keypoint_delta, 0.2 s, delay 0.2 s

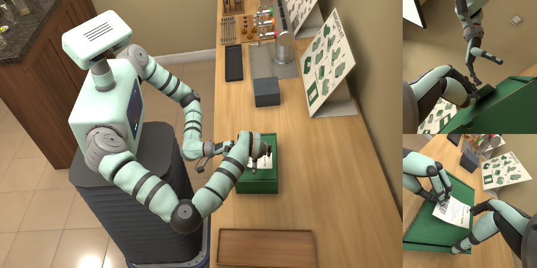R 30 993 804, -5 100 -8, 53 9 84, 81, tips 12 -8 104, 18 87 105, 3 87 105. L -23 1009 855, 81 55 -19, -57 82 -3, 0, tips 14 -25 103, 19 -34 102, 4 -36 104. Base. Camera 1116, -13 71 70, 98 18 0

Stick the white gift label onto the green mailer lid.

R500522503502500501502499501t500500500i500500499m500500500 L503506499495505501496505501t501494499i498504498m500501499 B500500500
